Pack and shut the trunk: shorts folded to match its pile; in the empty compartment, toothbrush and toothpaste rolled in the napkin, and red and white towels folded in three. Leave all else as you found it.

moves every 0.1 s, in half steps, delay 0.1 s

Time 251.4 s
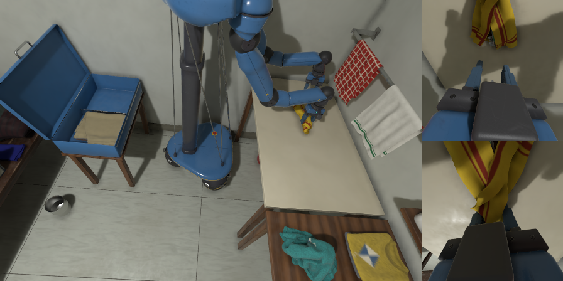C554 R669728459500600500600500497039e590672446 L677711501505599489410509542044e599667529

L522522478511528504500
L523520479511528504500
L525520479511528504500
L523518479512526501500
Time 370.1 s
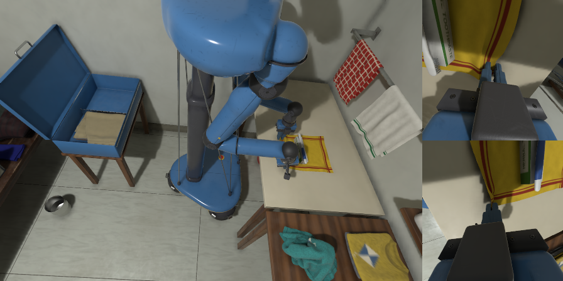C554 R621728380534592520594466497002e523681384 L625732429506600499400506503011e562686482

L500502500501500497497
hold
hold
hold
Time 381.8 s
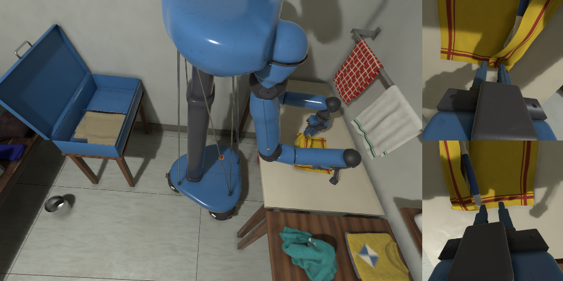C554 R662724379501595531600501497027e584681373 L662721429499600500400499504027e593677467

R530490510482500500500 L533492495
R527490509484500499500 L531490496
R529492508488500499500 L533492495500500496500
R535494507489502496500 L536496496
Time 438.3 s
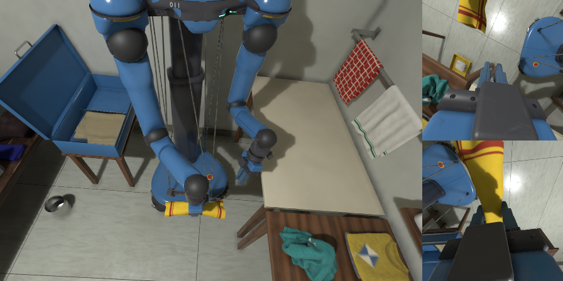C554 R506711316500600500505500400038e463676379 L552703345473591468476526593014e550680436

B499498485
B499498485
B499498484
B499499483
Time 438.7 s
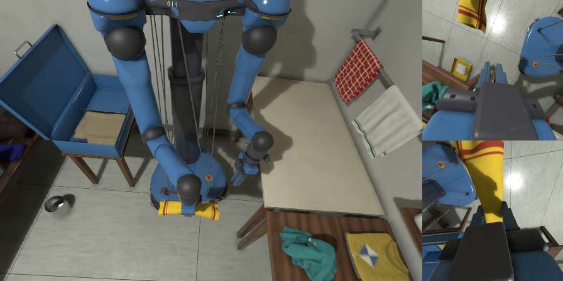C554 R499711316500600500500500400038e459676381 L546703342472591469480526595014e549680433

B499499483
B499498483
B499498483
B499498484
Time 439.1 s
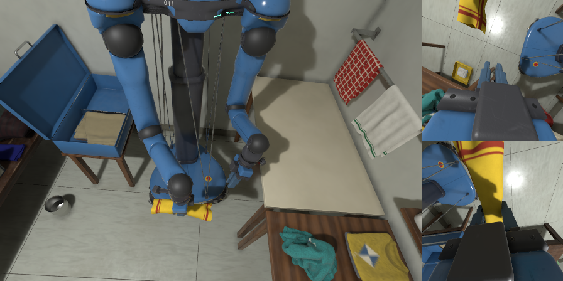C554 R492711316500600500495500400038e455676384 L541703340470591471486526595014e549680430

B499498484
B499498485
B499499486
B499499487
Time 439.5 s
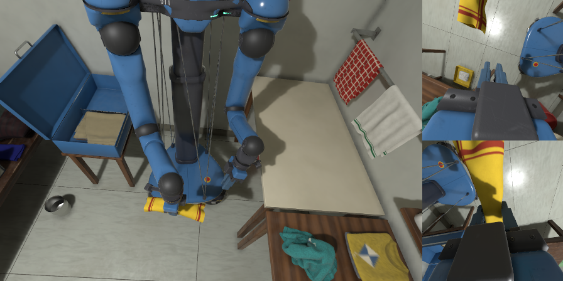C554 R486711316500600500490500400038e452676385 L536703338469591472490526596014e548680428

B499499488
B499499489
B500499491
B500499493
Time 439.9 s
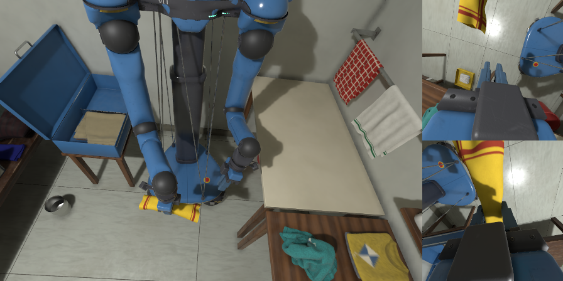C554 R480711317500600500486500401038e450676387 L531703337468591473494526596014e547680426

B500499494
B500500496
B500500498
hold
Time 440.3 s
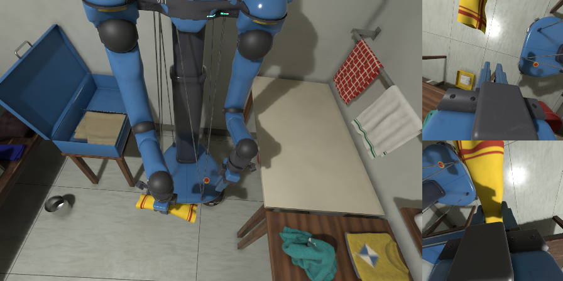C554 R478711317500600500485500401038e449676388 L529703336467591474495526596014e546680426

B499500498
B499500497
B500499495
B500499493
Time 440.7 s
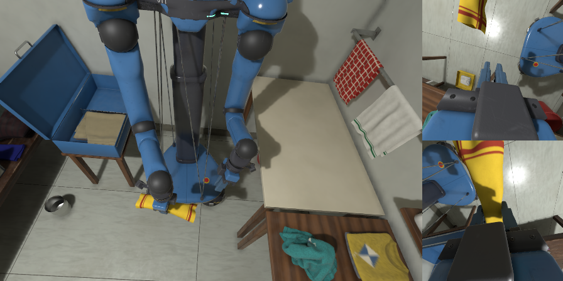C554 R478711318500600500484500401038e448676389 L529703336467591474496526596014e546680425

B500499492
B499499490
B499499488
B499499487
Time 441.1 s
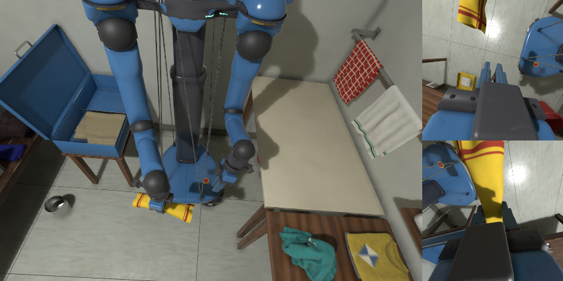C554 R474711318500600500481500402038e446676390 L525703335466591475499526597014e545680424

B499499487
B499498485
B499498484
B499498484
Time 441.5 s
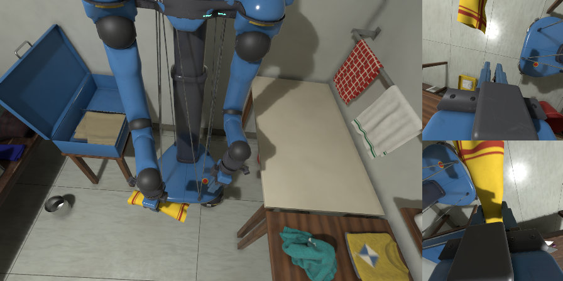C554 R468711320500600500477500403038e444676393 L520703334465591477503526597014e544680422

B499499484
B499499483
B499498483
B499498483
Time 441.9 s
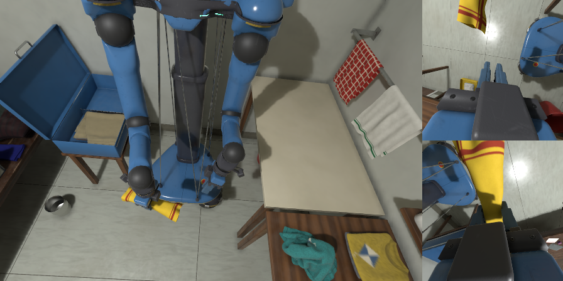C554 R461711322500600500472500404038e441676396 L514703334464591478508526596014e543680420

B499498484
B499498484
B500499485
B500499486
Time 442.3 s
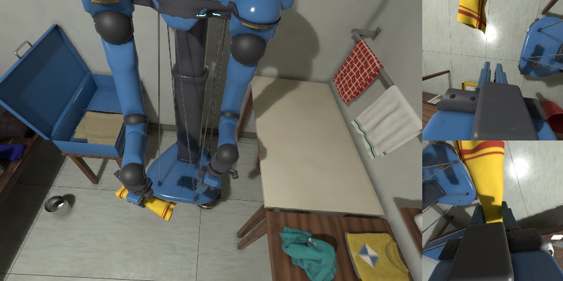C554 R454711324500600500467500406038e438676398 L508703333463591480513526596014e541680417

B499499487
B499499488
B499499489
B499499491
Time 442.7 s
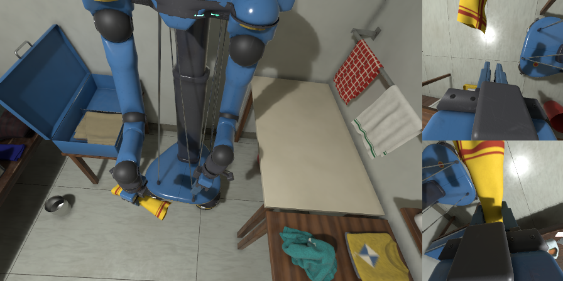C554 R450711325500600500463500407038e436676401 L504703332462591482517526595014e540680416

B500499493
B500499495
B500499496
hold
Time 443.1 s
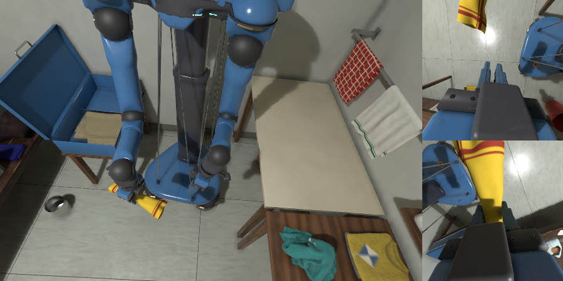C554 R447711326500600500462500408038e435676402 L501703332462591483519526595014e539680415

hold
B499500499
B499500496
B500500494
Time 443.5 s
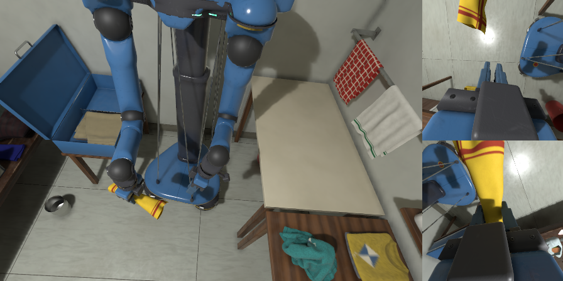C554 R446711327500600500461500408038e435676403 L501703333462591483519526595014e539680415

B500499493
B500499492
B499499490
B499499488
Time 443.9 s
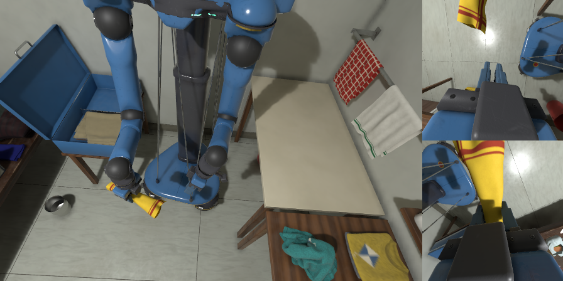C554 R444711328500600500459500409038e434676404 L498703332462591484521526594014e538680414

B499499487
B499499486
B499498485
B499498484
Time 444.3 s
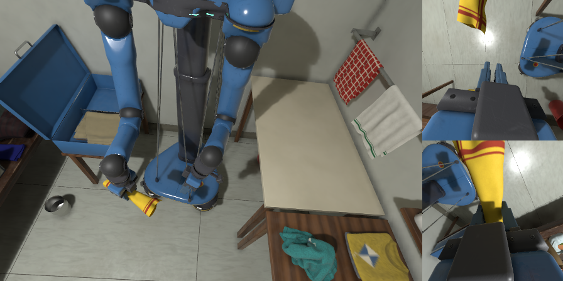C554 R439711331500600500455500411038e432676407 L493703333461591485525526593014e536680412

B499498484
B499498484
B499498483
B499499483
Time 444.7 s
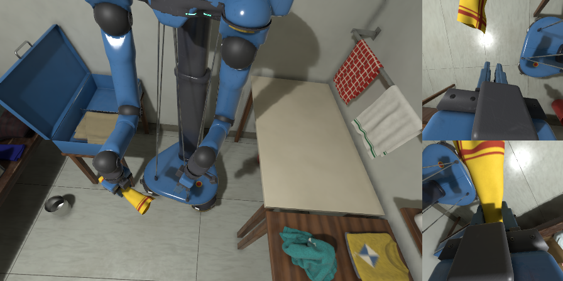C554 R432711334500600500451500413038e430676411 L487703333460591487530526592014e534680410

B499499483
B499498484
B499498484
B499499485
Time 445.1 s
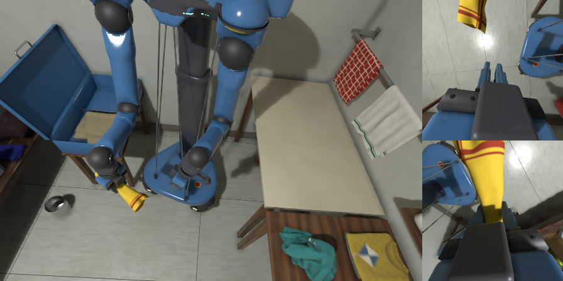C554 R427711337500600500446500416038e428676414 L481703334460591489535526590014e532680409

B499499486
B500498487
B500499489
B499499490
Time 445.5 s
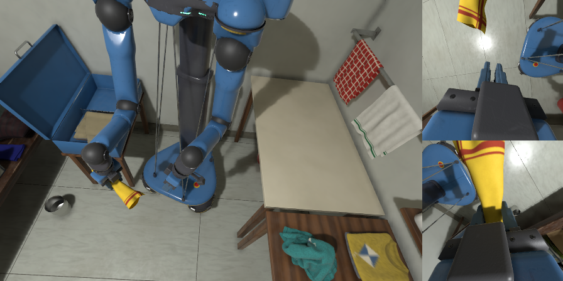C554 R422711341500600500443500418038e427676417 L476703335459591491538526589014e531680407

B499499491
B500499493
B500500495
B500500497
